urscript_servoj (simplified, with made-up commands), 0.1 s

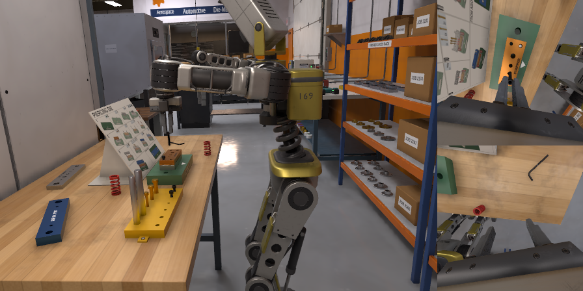R joints 129 85 -113 117 100 -103 12, 336 -384 1083, 0 0 -100, 34 -94 1, 66. L joints 98 13 -93 92 98 -89 -11, 418 -6 1032, 0 1 -100, -100 0 0, 11. Torso joints 451. Base. Camera 128 1194 1283, 8 -96 -25, -100 -8 -4
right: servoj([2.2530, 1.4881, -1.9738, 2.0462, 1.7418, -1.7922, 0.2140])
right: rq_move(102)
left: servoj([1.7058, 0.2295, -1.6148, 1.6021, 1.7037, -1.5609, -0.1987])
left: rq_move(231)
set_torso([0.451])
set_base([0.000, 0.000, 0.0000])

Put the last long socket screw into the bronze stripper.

right: servoj([2.2532, 1.4883, -1.9734, 2.0461, 1.7428, -1.7922, 0.2140])
left: servoj([1.6948, 0.0773, -1.6019, 1.4373, 1.6949, -1.5681, -0.2103])
left: rq_move(255)
set_base([0.000, 0.000, -0.0002])
